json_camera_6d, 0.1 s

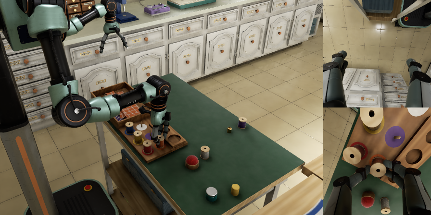R -8 122 1198, 2 83 56, 38 -53 76, 25, tips 0 -21 146, 12 20 146, -12 21 147. L -270 -341 1707, 2 83 56, -84 32 -44, 126, tips 0 75 145, 12 -74 147, -12 -74 146. Base. Camera 827, -2 -83 -56
{"right": {"position": [-0.008, 0.122, 1.198], "rotation": [-0.925, -0.195, 0.326, 0.379, -0.525, 0.762], "gripper": 0.025, "thumb": [0.000, -0.021, 0.146], "index": [0.012, 0.020, 0.146], "middle": [-0.012, 0.021, 0.147]}, "left": {"position": [-0.270, -0.341, 1.707], "rotation": [0.538, 0.465, -0.703, -0.842, 0.317, -0.436], "gripper": 0.126, "thumb": [0.000, 0.075, 0.145], "index": [0.012, -0.074, 0.147], "middle": [-0.012, -0.074, 0.146]}, "base": [0.000, 0.000, 0.000]}

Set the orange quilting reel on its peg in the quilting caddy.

{"right": {"position": [-0.008, 0.122, 1.198], "rotation": [-0.925, -0.195, 0.326, 0.379, -0.526, 0.762], "gripper": 0.011, "thumb": [0.000, -0.020, 0.145], "index": [0.012, 0.019, 0.146], "middle": [-0.012, 0.020, 0.146]}, "left": {"position": [-0.270, -0.341, 1.707], "rotation": [0.538, 0.465, -0.703, -0.842, 0.317, -0.436], "gripper": 0.126, "thumb": [0.000, 0.075, 0.145], "index": [0.012, -0.074, 0.147], "middle": [-0.012, -0.074, 0.146]}, "base": [0.000, 0.000, 0.000]}
